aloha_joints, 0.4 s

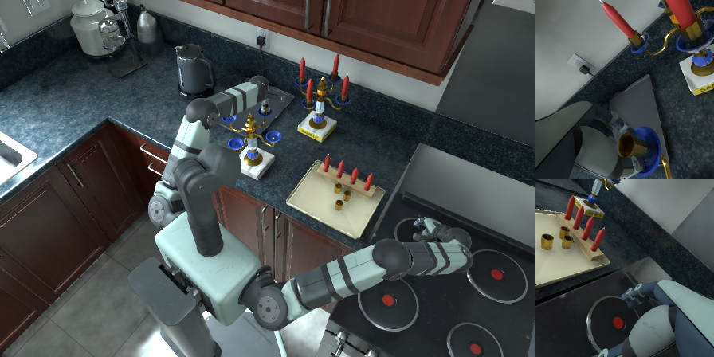R joints 130 29 -21 65 -51 -38 -16, 580 -365 150, -12 23 -97, 90 44 0, 74, tips 12 -4 104, 20 83 105, 5 83 105, -8 34 55. L joints 141 9 4 72 34 -31 6, 633 349 242, -1 1 -100, -77 -63 0, 13, tips 7 -21 105, 18 -55 106, 5 -37 59, -8 -35 52. Torso joints 767. Base. Camera -175 -429 1212, 45 43 -78, 68 -74 -1
[2.467, 0.153, 0.063, 1.262, 0.598, -0.536, 0.105, 0.16, 0.007, -0.021, 0.105, 0.018, -0.055, 0.106, 0.005, -0.037, 0.059, -0.008, -0.035, 0.052, 2.271, 0.503, -0.370, 1.140, -0.890, -0.658, -0.283, 0.92, 0.012, -0.004, 0.104, 0.020, 0.083, 0.105, 0.005, 0.083, 0.105, -0.008, 0.034, 0.055, 0.767, 0.000, 0.000, 0.000]

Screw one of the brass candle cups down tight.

[2.466, 0.154, 0.062, 1.261, 0.598, -0.536, 0.104, 0.00, 0.001, -0.030, 0.104, 0.024, -0.046, 0.104, 0.005, -0.037, 0.059, -0.008, -0.035, 0.051, 2.270, 0.503, -0.369, 1.139, -0.889, -0.658, -0.283, 0.92, 0.012, -0.005, 0.105, 0.020, 0.082, 0.105, 0.005, 0.083, 0.105, -0.008, 0.034, 0.055, 0.767, 0.000, 0.000, 0.000]
